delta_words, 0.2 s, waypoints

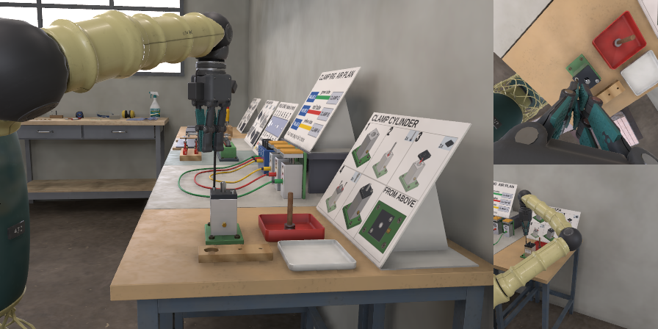R -77 111 951, -1 100 0, 63 0 -77, 4. Camera 315, 0 16 99, 100 -1 0

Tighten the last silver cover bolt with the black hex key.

R down 4 tipaway 0 close 4
